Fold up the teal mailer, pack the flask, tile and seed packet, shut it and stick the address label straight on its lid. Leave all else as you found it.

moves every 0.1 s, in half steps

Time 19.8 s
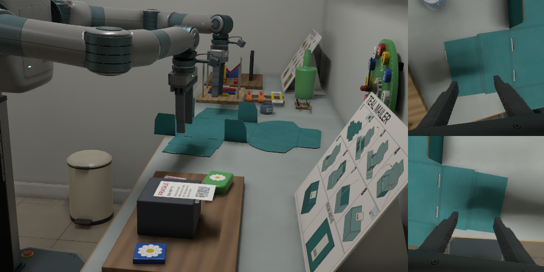C517 R488610610501600507476507403072e445541532 L517609723497600493476492403072e445543772

R513570456e494528494 L532572528507500496500
hold
hold
hold
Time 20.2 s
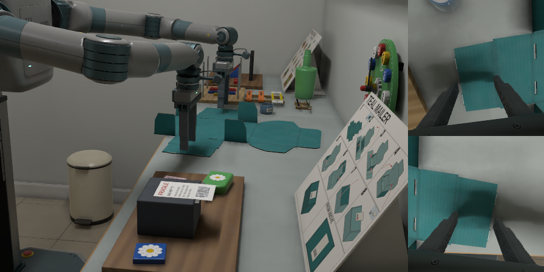C517 R490619605501600504476504403072e444544530 L521618727499600496476495403072e446546770

L497500499
hold
hold
R498498501
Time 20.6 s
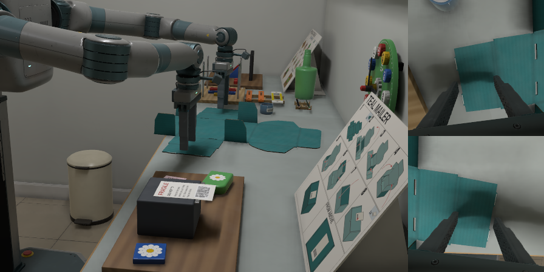C517 R490619605501600503476504403072e444544531 L521619727499600496476496403072e446546770

R498498501
hold
hold
R500510500500500500506 L499510498502500499506
R502522499 L502520499
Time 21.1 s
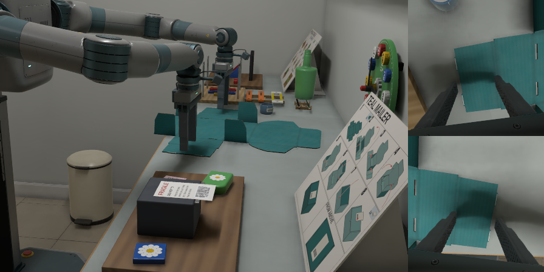C517 R491620605501600503476504403078e444544531 L521620727499600496476496403078e446546770

R502528499 L500526500
R500524500 L499522498
R499514503 L496512495
R498504507 L496504489
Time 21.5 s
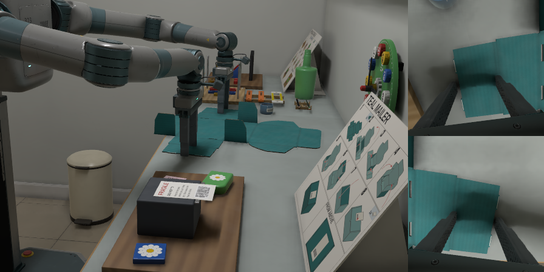C517 R491623605501600503476503403078e444546532 L521623727499600497476497403078e446548769

R500502513 L495500485
R500502515 L495500485
L496500487
R500502506
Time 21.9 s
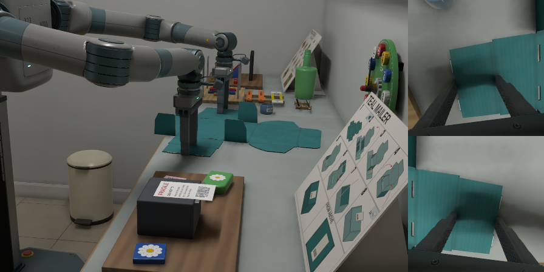C517 R491623607501600503476503403078e445546533 L521623725499600497476497403078e447548769

R500500506494500502500 L495498491506500498500
R500498506487500504500 L497496490513500496500
R500494506478500505500 L497492490522500495500
R501490508477500505500 L497488490523500495500
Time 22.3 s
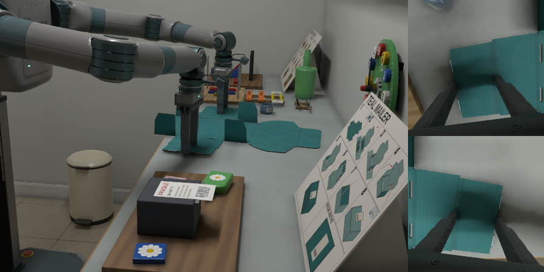C517 R491622607498600494476494403078e447545538 L521622725502600506476506403079e448548768

R502480512 L496478487
R503468516500500500500 L494466481500502500500
R503456522511500496500 L492452475489502504500
R503446528517498495500 L490444468482502504500
